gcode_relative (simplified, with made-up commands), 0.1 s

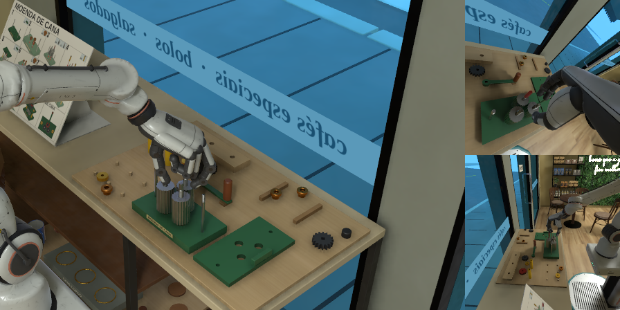R 491 -21 171, 1 0 -100, 73 -68 1, 45, tips 21 33 177, 34 99 178, 9 100 178, -14 56 89, -31 56 80. Base. Camera -379 -1063 1176, 58 58 -57, 73 -68 5

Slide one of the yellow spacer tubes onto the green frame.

G91 G1 X6.5 Y9.7 Z16.2 A0.0 B0.0 C0.0 S44.9
M100 (little) 0.7 0.6 2.7
